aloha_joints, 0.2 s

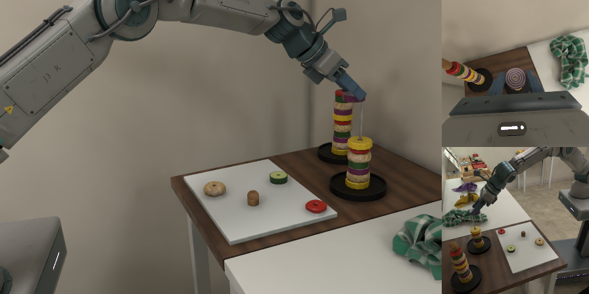R joints -31 52 -2 54 -33 39 -130, 795 337 241, 71 -1 -71, 0 -100 1, 47. Torso joints 541. Camera 394 -552 494, 11 93 -36, 99 -14 -6
[-0.544, 0.903, -0.030, 0.941, -0.581, 0.679, -2.270, 0.42, 0.541]

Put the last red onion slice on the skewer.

[-0.521, 0.961, -0.007, 0.834, -0.569, 0.715, -2.314, 0.42, 0.541]
